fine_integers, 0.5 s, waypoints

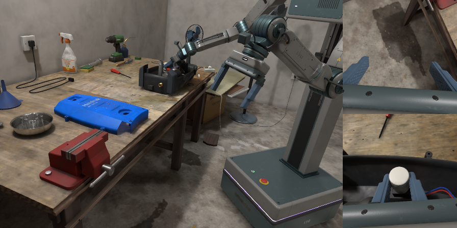R 469 -748 696, 54 -54 -64, -71 -71 0, 30. L 669 240 857, 45 0 -90, 23 -97 12, 110. Camera 1094 790 1087, -37 -83 -41, -92 38 8
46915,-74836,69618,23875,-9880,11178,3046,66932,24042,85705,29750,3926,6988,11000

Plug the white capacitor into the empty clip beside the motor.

46906,-74849,67946,24114,-10011,10899,34,67066,23903,85631,29789,3927,6968,11000
